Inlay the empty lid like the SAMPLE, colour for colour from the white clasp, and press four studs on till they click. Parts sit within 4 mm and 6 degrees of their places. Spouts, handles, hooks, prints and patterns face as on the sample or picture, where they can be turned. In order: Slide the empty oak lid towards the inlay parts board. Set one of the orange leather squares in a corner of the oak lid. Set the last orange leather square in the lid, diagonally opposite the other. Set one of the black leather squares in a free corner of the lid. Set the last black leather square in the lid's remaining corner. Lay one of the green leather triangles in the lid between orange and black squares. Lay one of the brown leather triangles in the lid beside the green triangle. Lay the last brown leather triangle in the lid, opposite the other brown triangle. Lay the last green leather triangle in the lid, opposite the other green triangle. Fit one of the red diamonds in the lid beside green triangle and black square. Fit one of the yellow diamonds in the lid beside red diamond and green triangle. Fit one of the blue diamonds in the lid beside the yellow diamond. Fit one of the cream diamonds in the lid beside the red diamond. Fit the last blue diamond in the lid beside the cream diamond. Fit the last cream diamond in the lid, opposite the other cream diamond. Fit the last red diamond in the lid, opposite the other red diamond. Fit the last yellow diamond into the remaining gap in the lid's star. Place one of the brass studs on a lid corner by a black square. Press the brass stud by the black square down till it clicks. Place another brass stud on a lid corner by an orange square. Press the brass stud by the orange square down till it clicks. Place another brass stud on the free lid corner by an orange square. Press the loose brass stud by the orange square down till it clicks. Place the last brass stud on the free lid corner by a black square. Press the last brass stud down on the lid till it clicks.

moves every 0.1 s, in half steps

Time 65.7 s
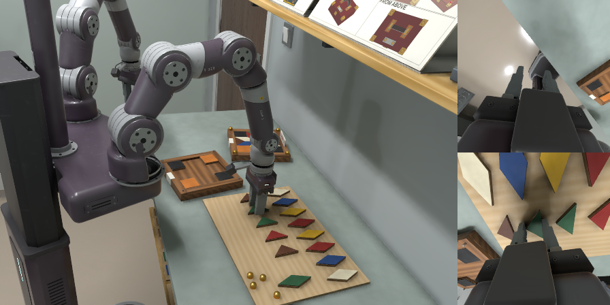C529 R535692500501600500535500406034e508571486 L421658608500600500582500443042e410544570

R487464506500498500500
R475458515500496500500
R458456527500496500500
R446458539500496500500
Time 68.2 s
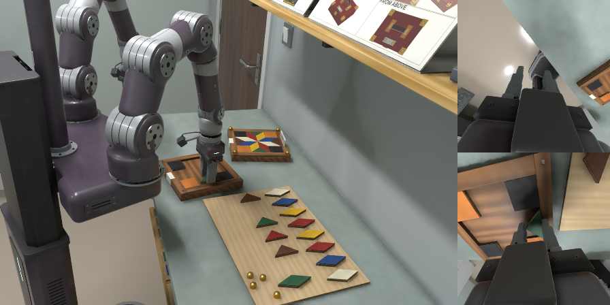C529 R497686530500600500546500411034e483565505 L421658608501600500582500443042e410544570

R499506498
R499502498
R501500496
hold
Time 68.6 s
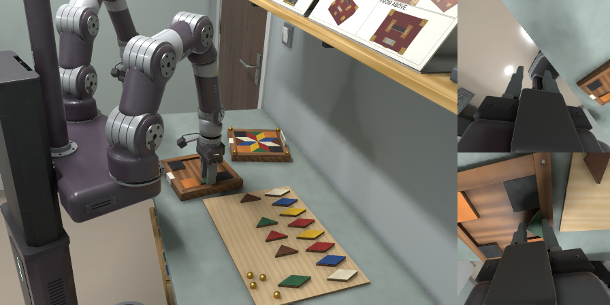C529 R497687530500600501546500411034e483566505 L421658608501600500582499443042e410544570

hold
R499498498500502500510
R499498498500502500503
hold
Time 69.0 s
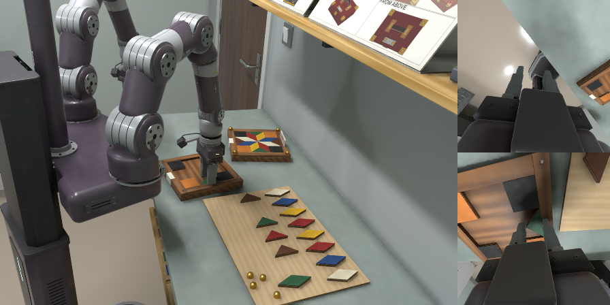C529 R497687530500600500545500411037e483565505 L421658608501600500582500443042e410544570

hold
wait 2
R499490498
R501478496
R514466491
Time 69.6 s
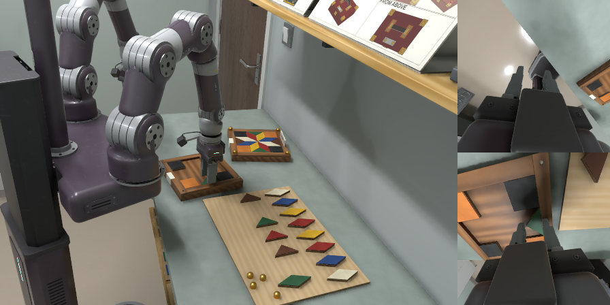C529 R497685530500600501545500411037e483564504 L421658609500600500582500443042e410544570

R532464483500504500506
R556476473500506500500
R578492463500508500500
R593508458500508500500
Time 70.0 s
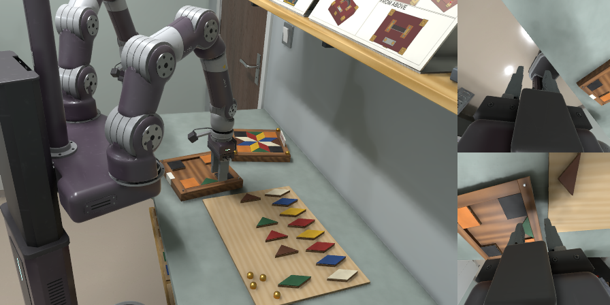C529 R508680525500600501542501409043e488561498 L421658608501600500582499443042e410544570

R599518456499508498500
R588520460499508498500
R571520467499508498500
R545520476499506498500
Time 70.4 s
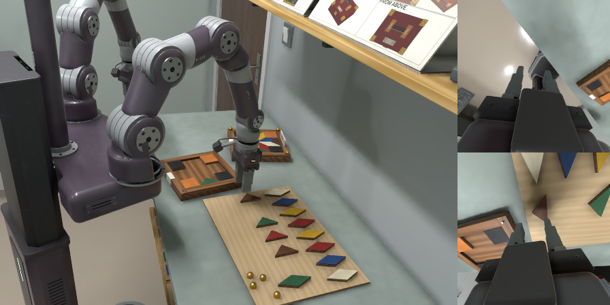C529 R526684517500600501537501407043e499566494 L421658608501600500582500443042e410544570

R526522485499504498500
R511516494
R503510497
R499504498
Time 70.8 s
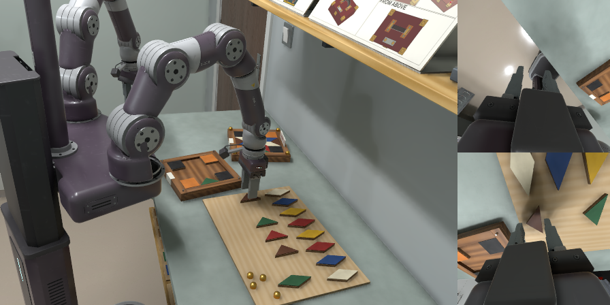C529 R530688515500600500535500406043e503569494 L421658608501600500582500443042e410544570

R499502498
hold
hold
hold
R499502498500502500500
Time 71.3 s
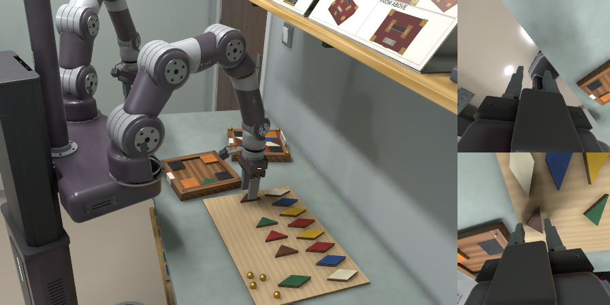C529 R530688515501600500535500406043e503569494 L421658608500600500582500443042e410544570

R500508500
R498510501
R497510499
R499510496
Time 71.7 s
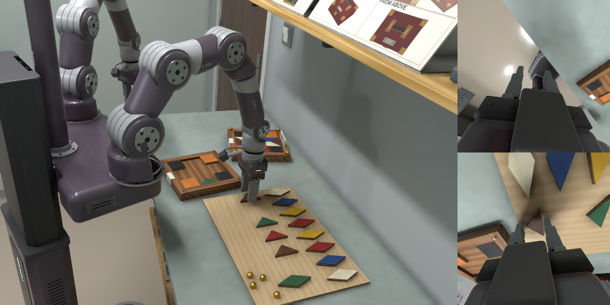C529 R530691515500600500534500406043e503571495 L421658608500600500582500443042e410544570

R499510498
R499508498
R499504498
R499502498
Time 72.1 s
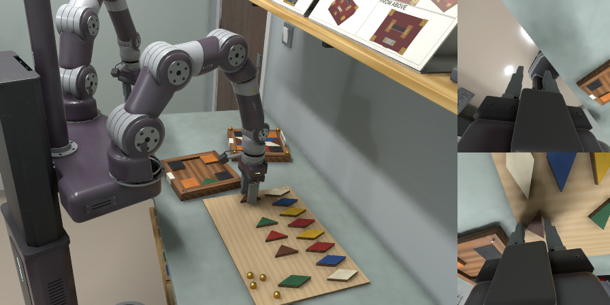C529 R530692515500600500534500406043e504573495 L421658608500600500582500443042e410544570

hold
R499498498500500500487
hold
hold
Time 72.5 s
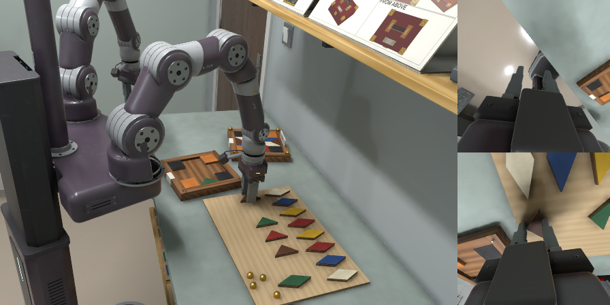C529 R530692515500600500534500406034e504573495 L421658608500600500582500443042e410544570

hold
R499498498500500500495
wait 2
R499488498
R498476501502498499500
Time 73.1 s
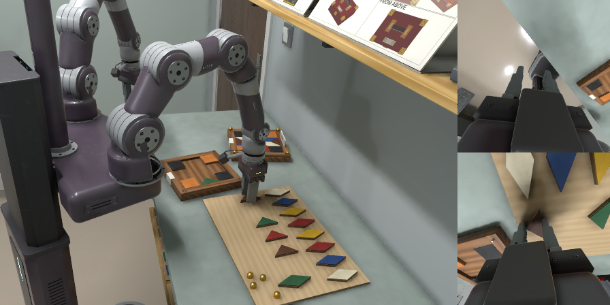C529 R530692515500600500534500406034e504572495 L421658608500600500582500443042e410544570

R495464504502490499500
R492458507500478500500
R487456513500470500500
R484458520500464500500
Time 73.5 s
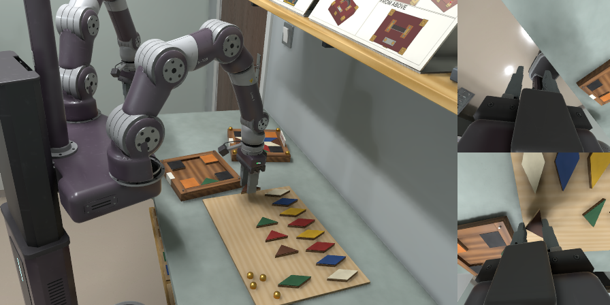C529 R528684517501600501547500411034e500566494 L421658608500600500582500443042e410544570

R479470526500462500500
R479482530500462500500
R477492531500462500500
R477496531500462500500
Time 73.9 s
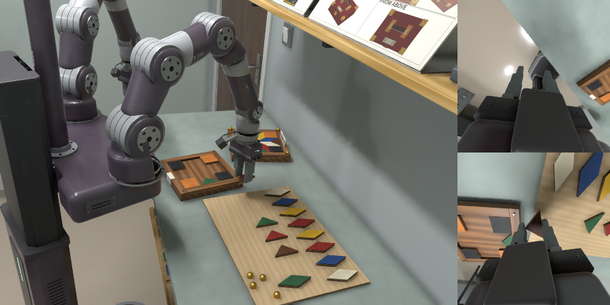C529 R524679524501600501569500428034e496563496 L421658608500600500582500443042e410544570

R477500531500462500500
R477500531500462500500
R477498531501464502500
R477498531501464502500
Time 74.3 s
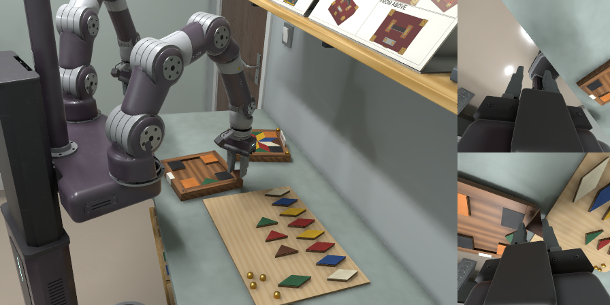C529 R519679531501600500586499449034e493564500 L421658608500600500582500443042e410544570

R477498531502462499500
R477500531502462499500
R476498529500462500500
R476498529500462500500
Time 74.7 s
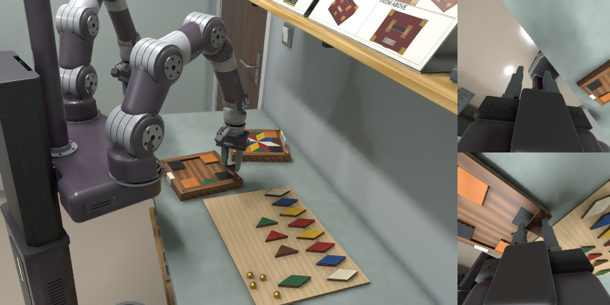C529 R515679537501600501596499471034e490565504 L421658608500600500582500443042e410544570

R479498530500462500500
R479498530501464502500
R477500531501464502500
R477498531502462499500
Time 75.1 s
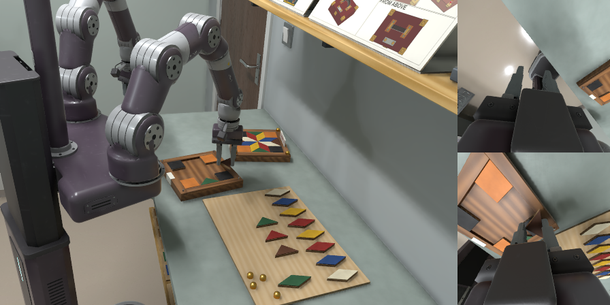C529 R510679545500600500600500501034e487567508 L421658608500600500582500443042e410544570

R478498529502462499500
R480500528500462500500
R482506523500462500500
R485512518500464500500
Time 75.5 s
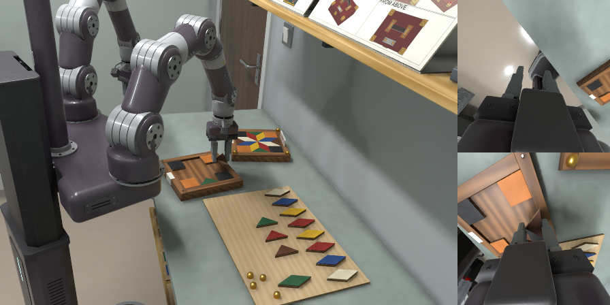C529 R506680551501600500596499529034e485568511 L421658608501600500582500443042e410544570

R491516511502470499500
R495518504502476499500
R497516499501486502500
R499510498
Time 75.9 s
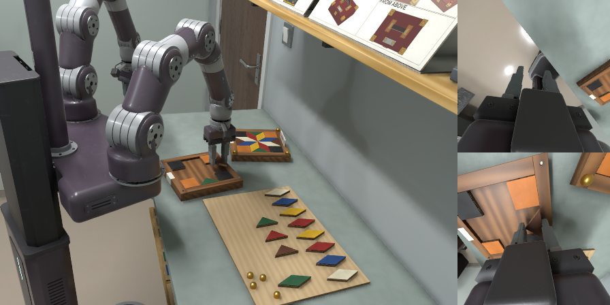C529 R504684553500600500589499545034e484571513 L421658608501600500582500443042e410544570

hold
hold
hold
R499500498
R501506496
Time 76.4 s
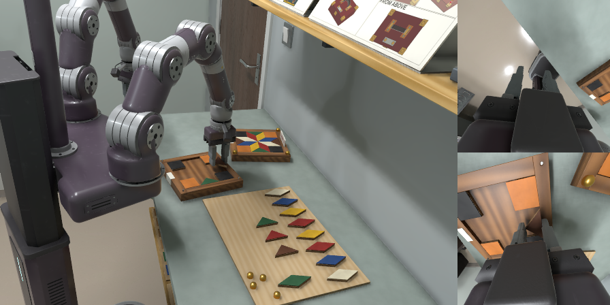C529 R504684553500600501589500545034e485572514 L421658608501600500582499443042e410544570

R501510496501500497500
R501510496
R499506498
R499504498
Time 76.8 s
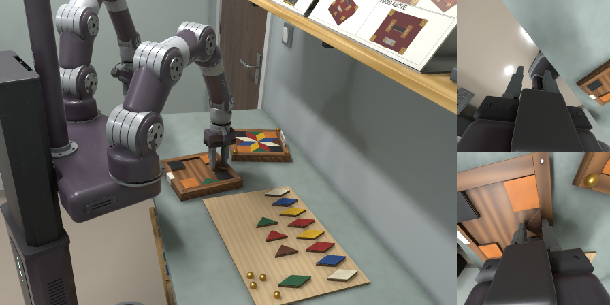C529 R505687552501600501589499545034e485573514 L421658608501600500582500443042e410544570

R499502498
R501502497
hold
R501498497
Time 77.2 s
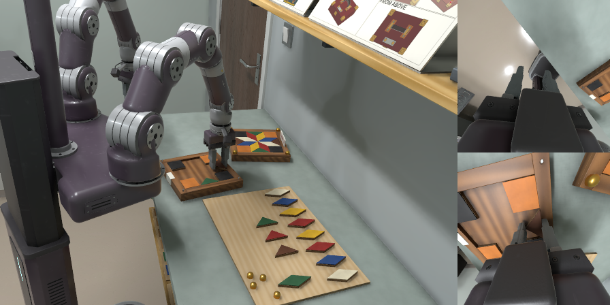C529 R505687553501600501589499545034e485574514 L421658608501600500582499443042e410544570

R501498497500500500510
R499498498500500500503
R499498498
hold
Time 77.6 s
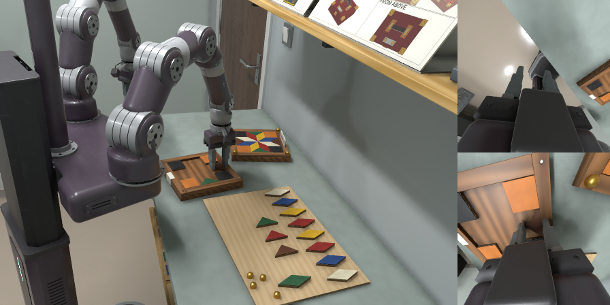C529 R505687553501600501589499545037e485574515 L421658608501600500582500443042e410544570

hold
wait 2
R499488498
R501478496
R506466485500510500500
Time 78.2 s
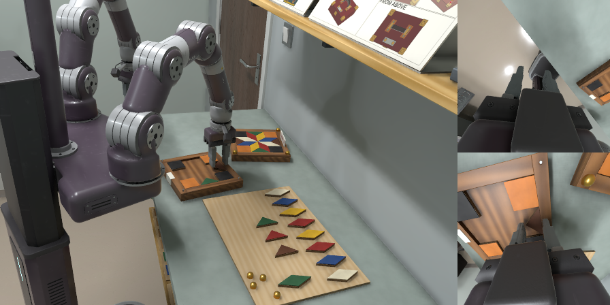C529 R505684552501600501589499545037e485572514 L421658609501600500582499443042e410544570

R512462473500522500506
R521470455500532500500
R528484440500536500500
R536492425500538500500
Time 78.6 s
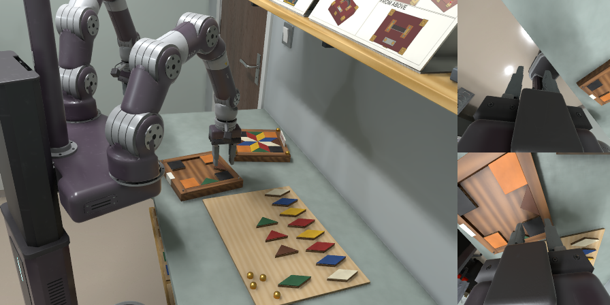C529 R510679543501600501597499523043e486566508 L421658608501600500582499443042e410544570

R539496417500538500500
R540498413500538500500
R542500412500538500500
R542500412498538501500
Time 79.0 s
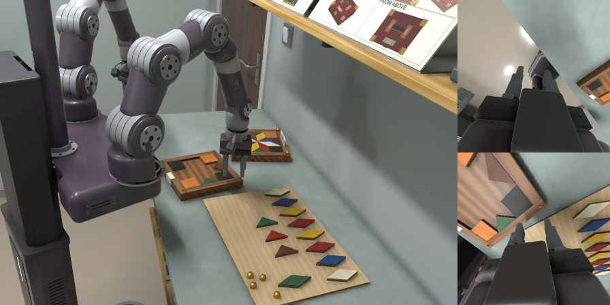C529 R518679525501600501600499496043e492562498 L421658608501600500582499443042e410544570

R542500412498538501500
R543498414500538500500
R540500413499538498500
R540500413497538499500
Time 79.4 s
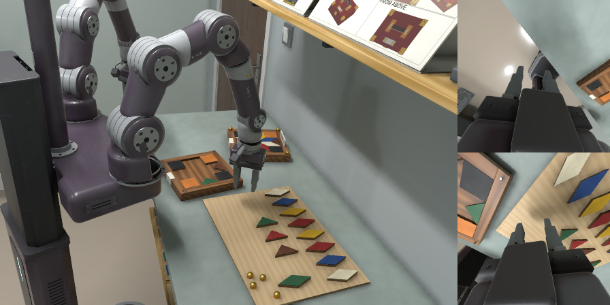C529 R527679507501600501595499469043e498561488 L421658608501600500582499443042e410544570

R542500412498538501500
R543498414498536501500
R542498412499538498500
R540498413499538498500
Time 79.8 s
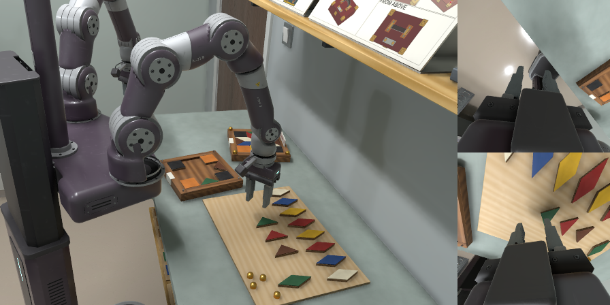C529 R534679491501600501585500447043e503560477 L421658608501600500582499443042e410544570

R540500413498538501500
R543504414498538501500
R543508414497538499500
R543514416499538498500
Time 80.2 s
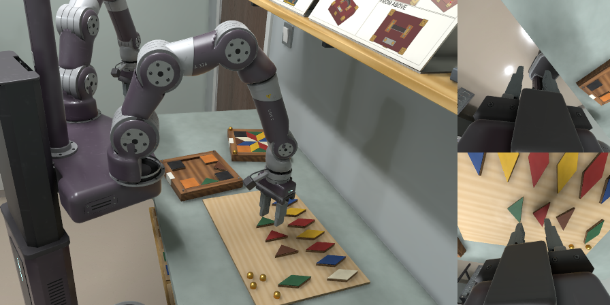C529 R543680473501600501567500426043e508562467 L421658608501600500582499443042e410544570

R539518421499538498500
R532520432498538501500
R524520447498536501500
R518520464499532498500
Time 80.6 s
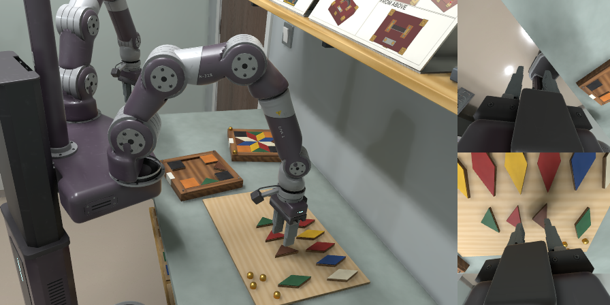C529 R550685458500600501542501409043e514567458 L421658608500600500582500443042e410544570

R510520480499526498500
R503516490
R499510496
R497504499
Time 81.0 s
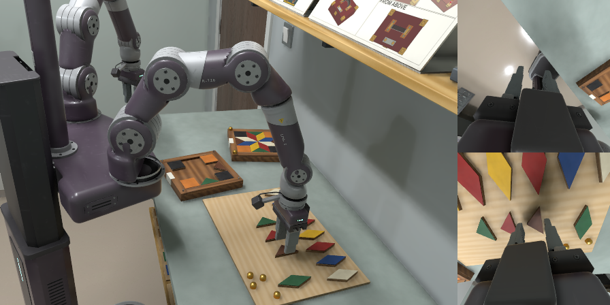C529 R551688457501600501535500406043e516570457 L421658608500600500582500443042e410544570

hold
hold
R500498500500502500500
hold
R499500498
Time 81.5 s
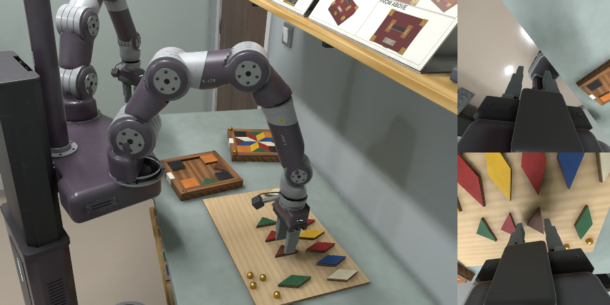C529 R551688457501600500534500406043e516570457 L421658608500600500582500443042e410544570

R497506497
R499508496
R499510498
R499510498497500499500
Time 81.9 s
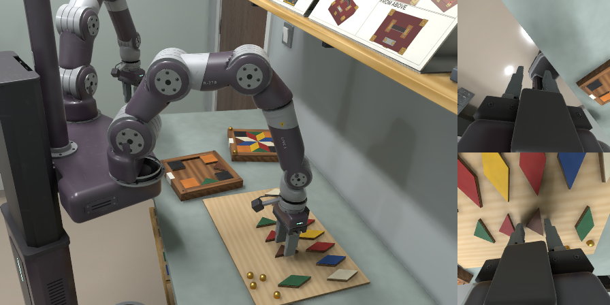C529 R551690456501600500534500406043e517571457 L421658608500600500582500443042e410544570

R498510501
R498508501
R497506499
hold
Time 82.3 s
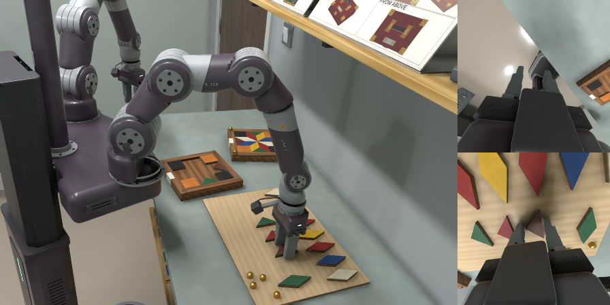C529 R551692456501600499534499406043e517573457 L421658608500600500582500443042e410544570

R499500498
R500498500502500499487
hold
R497498499500500500500
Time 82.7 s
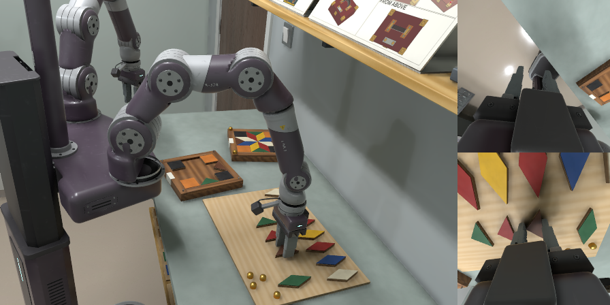C529 R551692456501600500534500406034e518573457 L421658608500600500582500443042e410544570

hold
R497498499500500500495
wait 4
R498500501
hold
R498498501
hold
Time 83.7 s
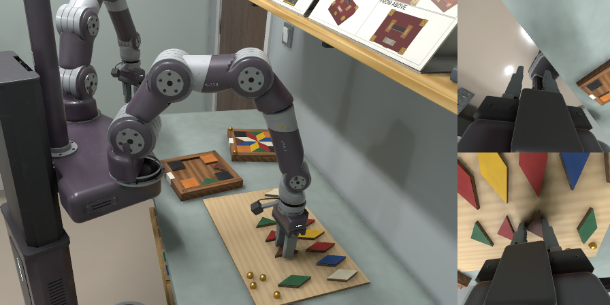C529 R551692457501600500534499406034e518573457 L421658608500600500582500443042e410544570

hold
R497488499
R496474501
R489464510500510500500
R479458524500520500500
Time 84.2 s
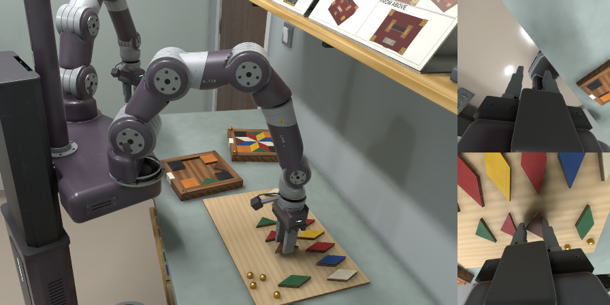C529 R550688457501600500531499405034e515570457 L421658608500600500582500443042e410544570

R464456544500528500500
R450458559501532502500
R438470574501534502500
R433482582501536502500
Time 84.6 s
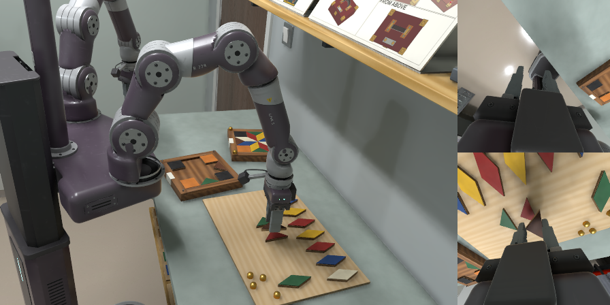C529 R542680469502600499510499400034e508561465 L421658608500600500582500443042e410544570

R430492587503536501500
R430498587503536501500
R428500588503536501500
R430500587503534501500
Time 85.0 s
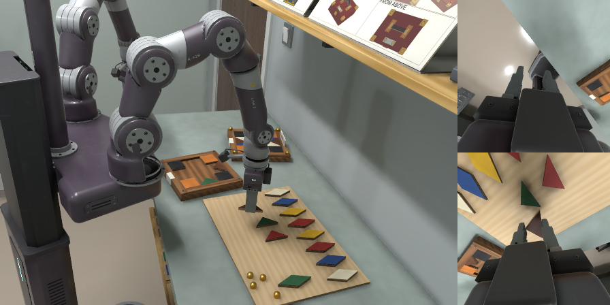C529 R528679488501600499484499401034e500558476 L421658608500600500582500443042e410544570

R430500587503534501500
R430500585503536501500
R425500584503536501500
R422500581503536501500
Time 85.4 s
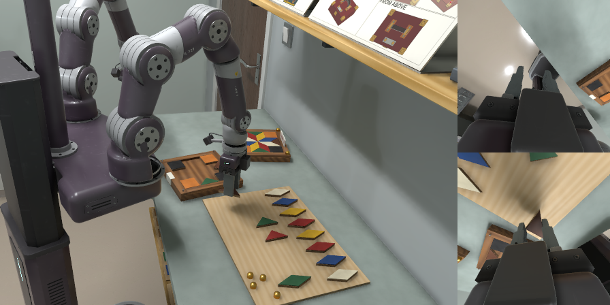C529 R514679506502600499459500409034e492558488 L421658608500600500582500443042e410544570

R418500576503534501500
R414500571503534501500
R411500568503536501500
R410500564503536501500
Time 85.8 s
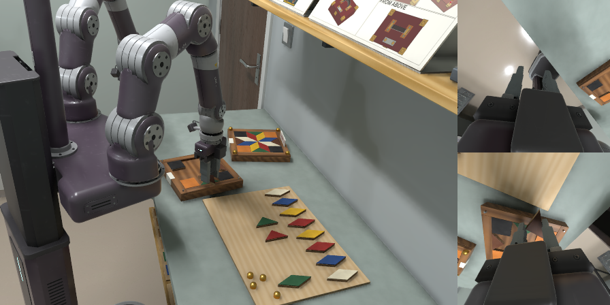C529 R496679522502600500438501422034e481558498 L421658608500600500582500443042e410544570

R411500562501536502500
R416500558501536504500
R430506549503536503500
R446514539503534501500
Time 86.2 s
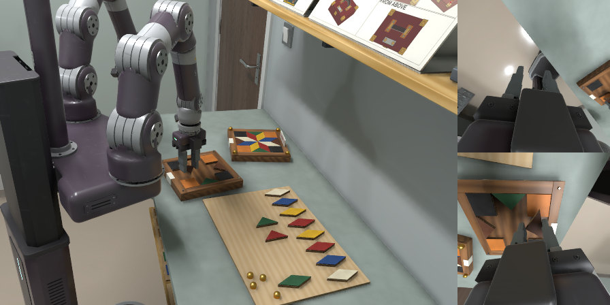C529 R480680534501600500420501440034e470559505 L421658609500600500582500443042e410544570

R462518525503530501500
R479518513503522501500
R491516505503514501500
R496512501
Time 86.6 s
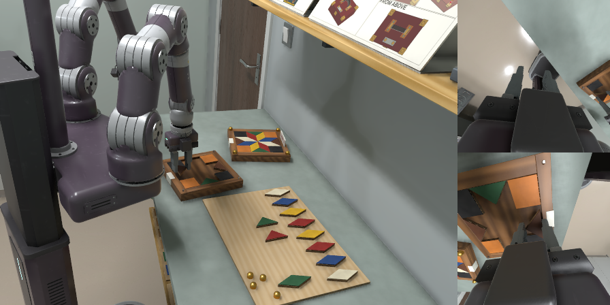C529 R475684538501600501411501455034e468563509 L421658608501600500582500443042e410544570

R499506498500500500500
hold
hold
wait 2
R501498496
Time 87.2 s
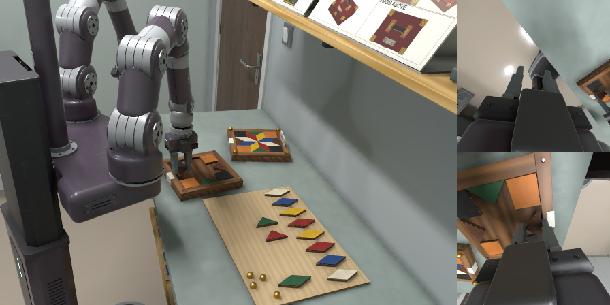C529 R474685538501600501411501455034e468564509 L421658609501600500582499443042e410544570

hold
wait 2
R499500496
R498504494
R497508492
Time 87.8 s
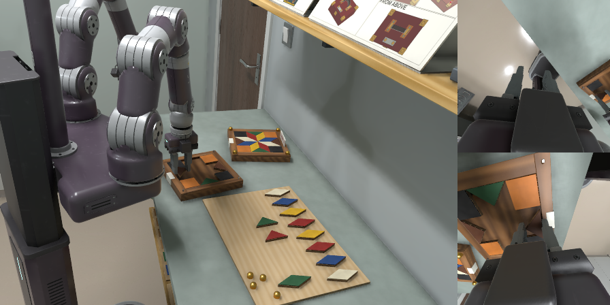C529 R474685538501600501411501455034e468564509 L421658609501600500582499443042e410544570

R500508494
R501506496
R499504498
R499504496
